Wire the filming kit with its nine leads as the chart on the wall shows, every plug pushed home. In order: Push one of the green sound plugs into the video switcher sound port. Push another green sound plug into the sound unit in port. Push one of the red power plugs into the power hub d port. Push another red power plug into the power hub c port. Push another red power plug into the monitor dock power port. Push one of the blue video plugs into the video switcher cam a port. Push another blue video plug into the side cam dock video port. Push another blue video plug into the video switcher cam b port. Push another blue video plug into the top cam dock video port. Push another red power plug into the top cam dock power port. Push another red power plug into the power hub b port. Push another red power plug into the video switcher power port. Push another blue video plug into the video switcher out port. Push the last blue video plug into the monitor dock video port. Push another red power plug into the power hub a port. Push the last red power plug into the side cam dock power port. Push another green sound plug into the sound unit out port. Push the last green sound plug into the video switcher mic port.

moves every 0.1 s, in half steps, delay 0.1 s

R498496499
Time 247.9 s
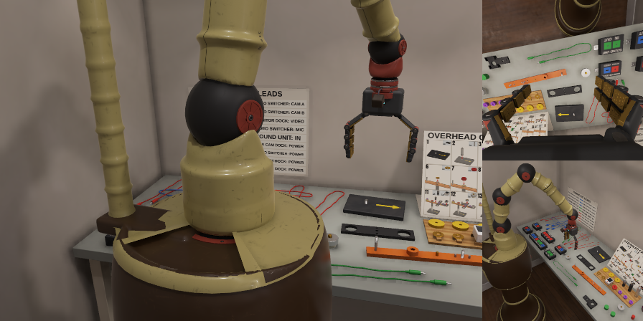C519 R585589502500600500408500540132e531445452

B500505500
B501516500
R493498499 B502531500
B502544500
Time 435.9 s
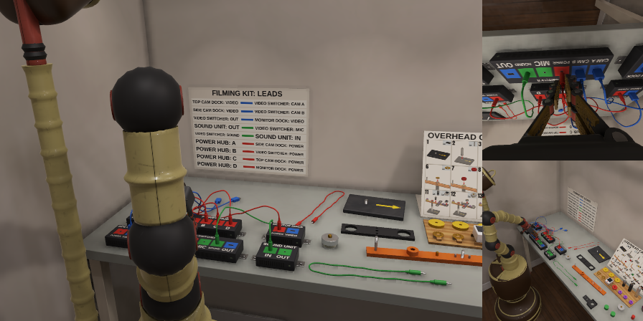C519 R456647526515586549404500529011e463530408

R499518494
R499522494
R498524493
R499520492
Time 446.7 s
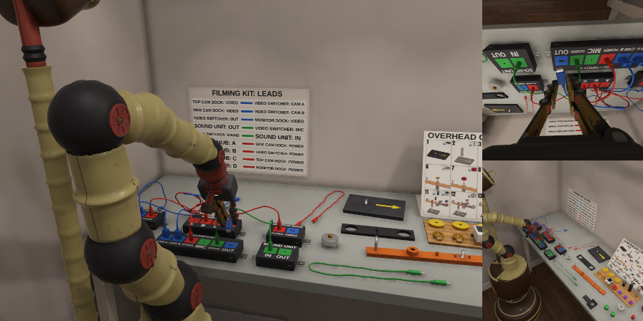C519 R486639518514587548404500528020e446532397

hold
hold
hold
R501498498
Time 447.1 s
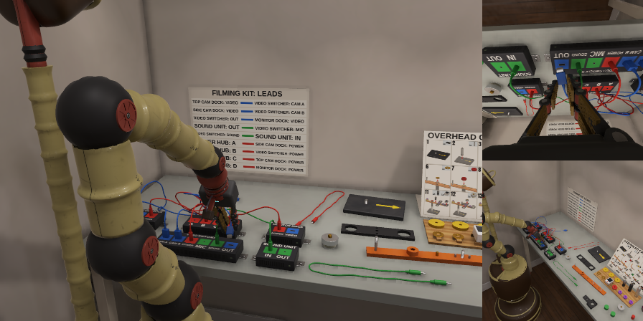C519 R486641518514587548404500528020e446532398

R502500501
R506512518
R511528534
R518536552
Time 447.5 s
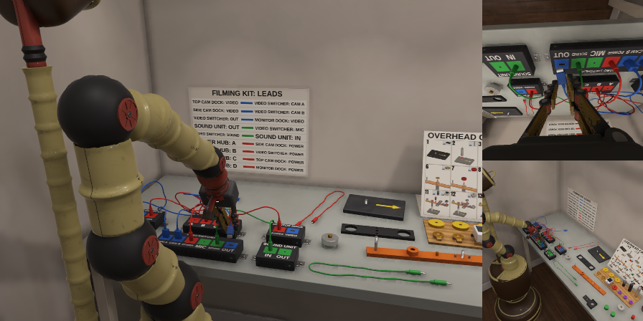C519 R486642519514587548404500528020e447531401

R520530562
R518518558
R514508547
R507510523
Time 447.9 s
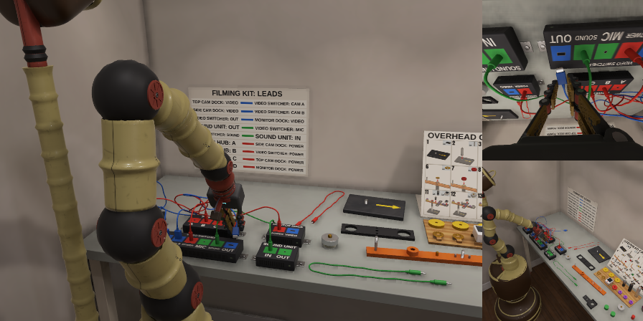C519 R490649533513587547404500528020e455527421

R502522504
R499522489
R497508485
R497490485
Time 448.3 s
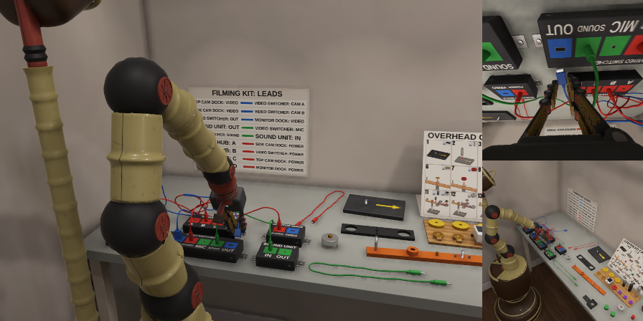C519 R491653534514587548404500528020e456528423

R495484483
R496482482
R496482482
R495484481
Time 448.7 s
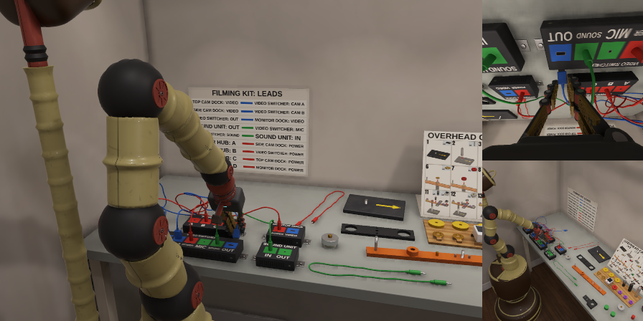C519 R490650532514586549404500528020e454528418

R495486478
R495488478
R496490479497500500490
R497486485
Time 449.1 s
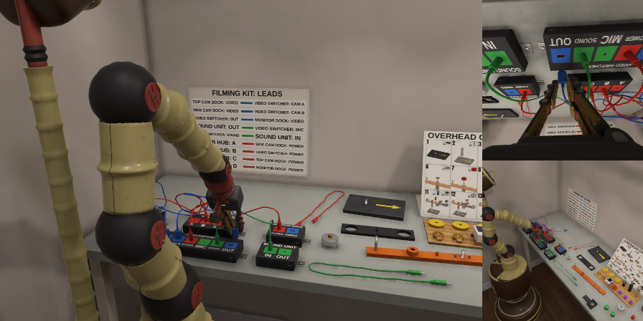C519 R489648528514586549404500528020e452528413

R499480492
R499476489
R496478482
R495484478
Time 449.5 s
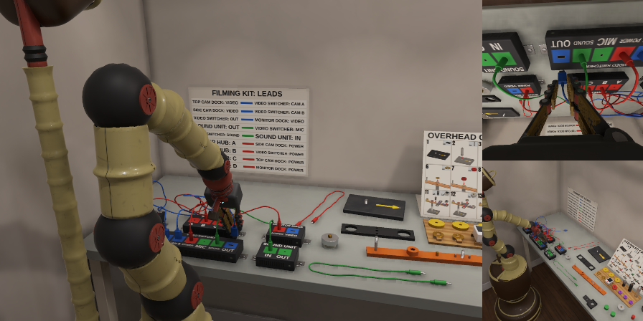C519 R488645526514587548404500528019e451529409

R494490475
R496494482
hold
R501498498
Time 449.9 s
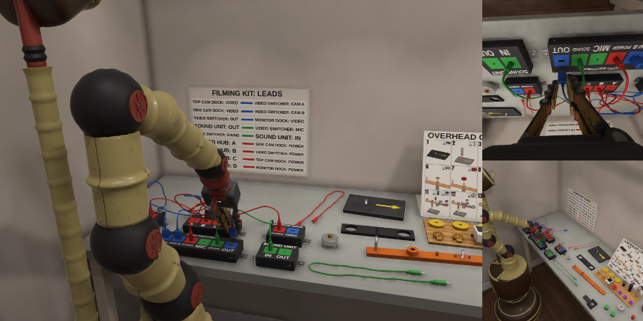C519 R487643522514587548404500528019e449530405

hold
hold
hold
hold
hold
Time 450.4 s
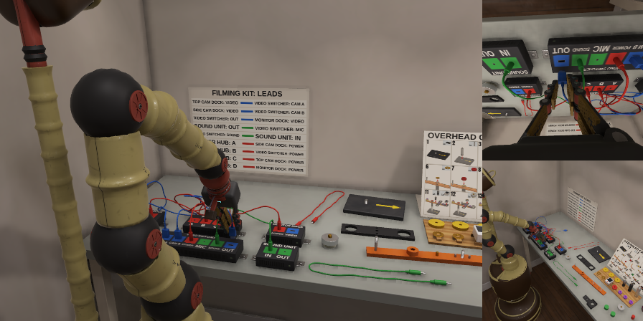C519 R487643523514587548404500528019e449530405

hold
R496500476503500500500
R491502457506500499500
R491504463
R497504485
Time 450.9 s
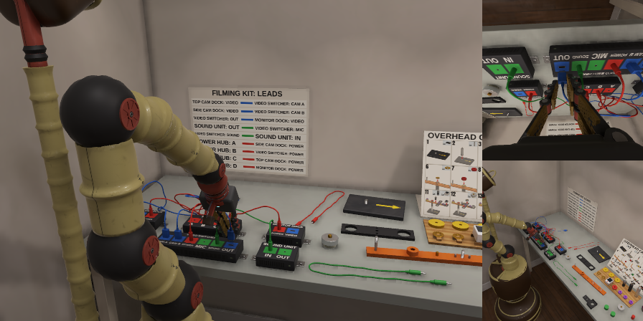C519 R486644517514585550404500528019e447532399

R503506500
R502506501
R501510498
R500512497
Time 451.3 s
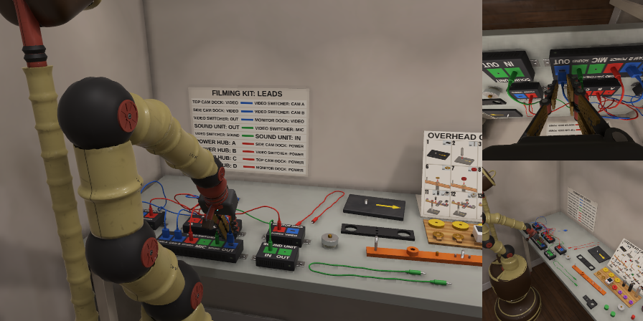C519 R486646517514586550404500528019e447532399

R501514496
R501518496
R499522494
R501524493
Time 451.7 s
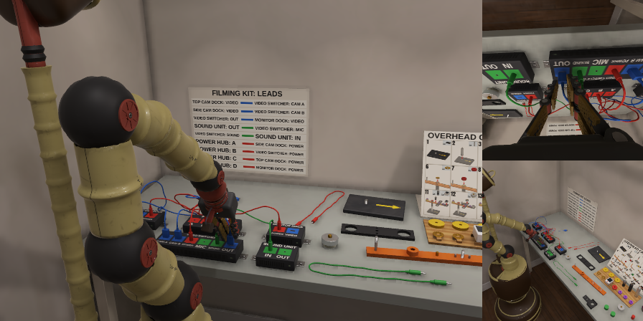C519 R486648517515585551404500528019e447532400

R499518492
R499518492
hold
R499518492
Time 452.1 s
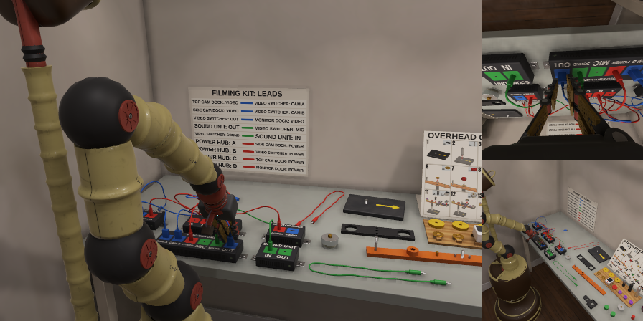C519 R486648517515584552404499528019e447532400

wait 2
R499508494
R501498496494500501510
R501496496e502502501
R501496496e500502500
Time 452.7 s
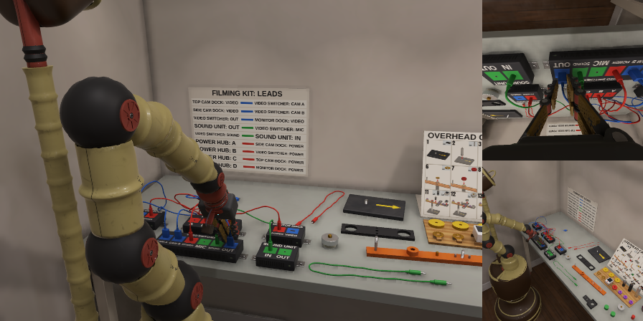C519 R486648517514585550404500528019e447532400

Re500502500
hold
hold
R501496496499500502500
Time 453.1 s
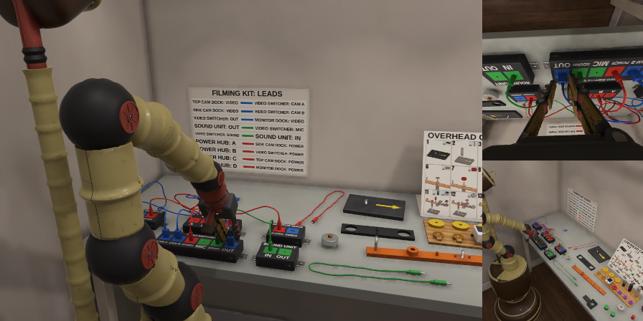C519 R486648517514586550404500528029e447532400

R494486472492500504500
R487472449481500505500
R488446447470500509500
R495424461460500512500
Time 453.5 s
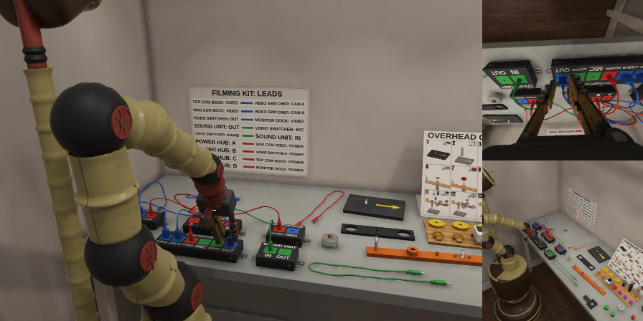C519 R483642508511592539404500528029e445533394

R503410477456500514500
R506408489454496513500
R503416515460482509500
R503430545465464506500
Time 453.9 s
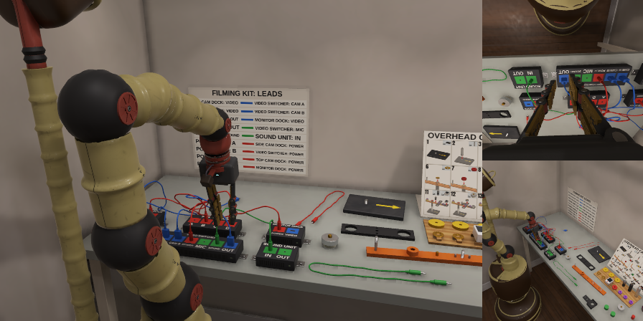C519 R484626505503599513403500526029e447529400

R501460572478448503500
R501486590489438501500
R497500594497434500500
R497502594502434501500
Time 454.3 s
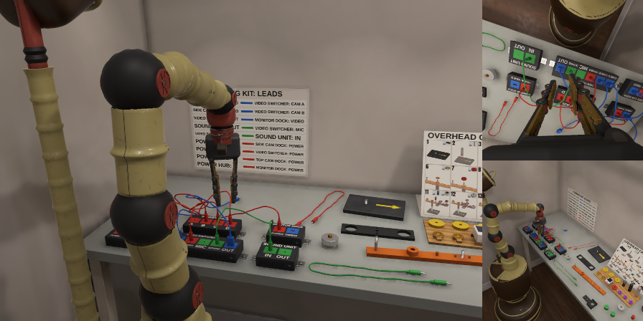C519 R484619524500600499402500481029e457524427

R497502594503434500500
R499500596503436500500
R499502596503436500500
R499502596503434500500
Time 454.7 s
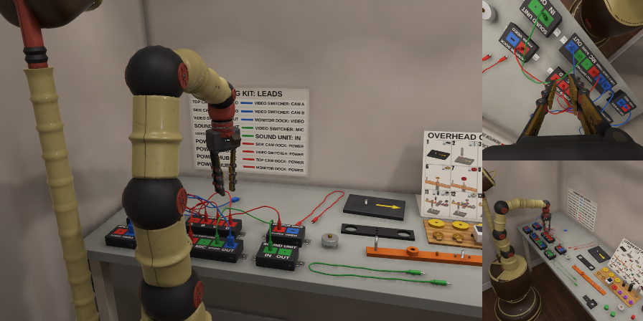C519 R483620544500600499421500439029e462525446

R500502594503434500500
R500500594502434501500
R500500594503434502500
R500502594504434501500
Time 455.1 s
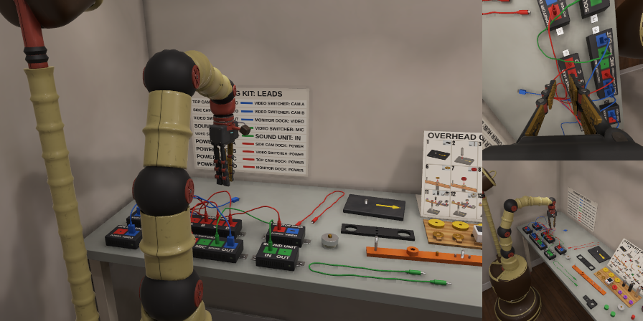C519 R483620562500600499453499412029e464527460

R502502591503436500500
R502502591503436500500
R503502594503434500500
R501504592503434500500
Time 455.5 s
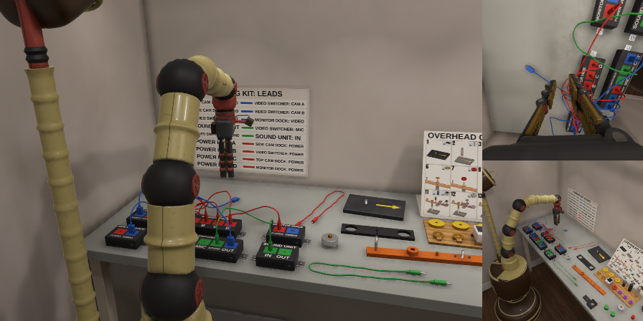C519 R483621582500600499498499400029e467534478

R502510588503434500500
R503520584503434500500
R504538567503438500500
R503550551504444501500
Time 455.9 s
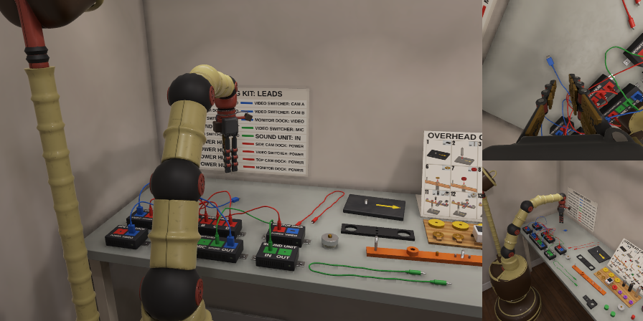C519 R483626602500600499550499413029e469546499

R502546532504456501500
R502534520503470500500
R502518507503484500500
hold
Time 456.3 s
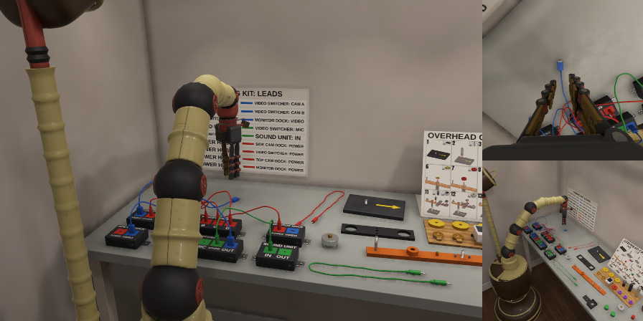C519 R484635608500600500569500428029e469550504

hold
hold
R500498497
hold
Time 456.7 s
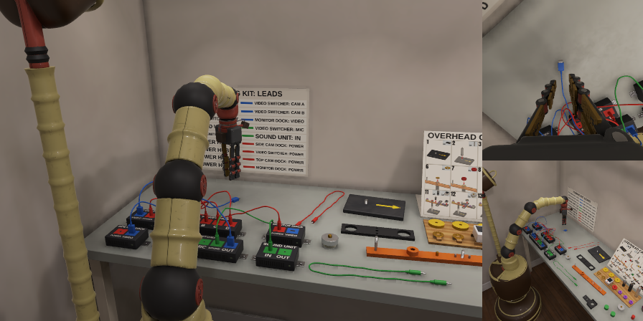C519 R484634608500600501569501428029e469550504

hold
hold
hold
R500522503
R501548508
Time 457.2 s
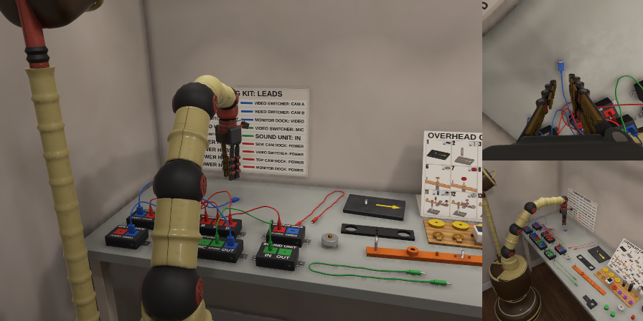C519 R484635608500600501569501428029e469550504

R502570507
R502570504500502500500
R500566497
R500558497
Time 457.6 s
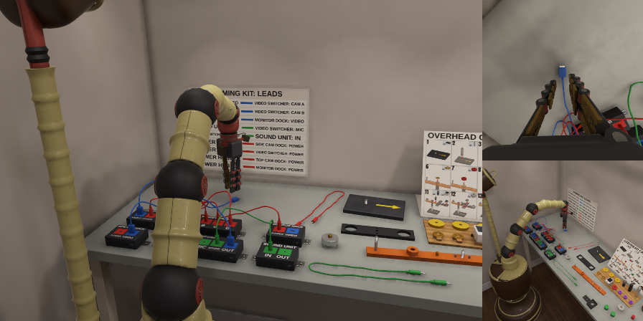C519 R484652610500600500569500427029e470555509

R501546496
R501536496
R501522496
R501512498
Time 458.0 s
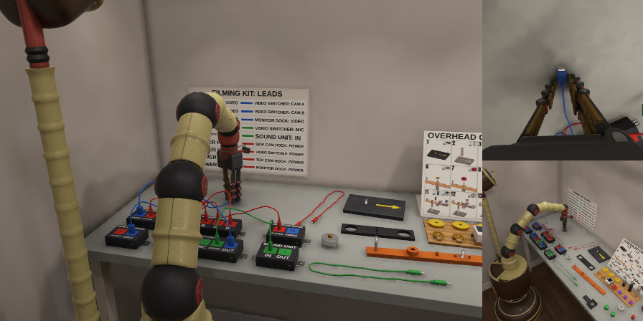C519 R484660609500600500569500427029e470557510

R501504498
hold
R500502497500500500484
hold
hold
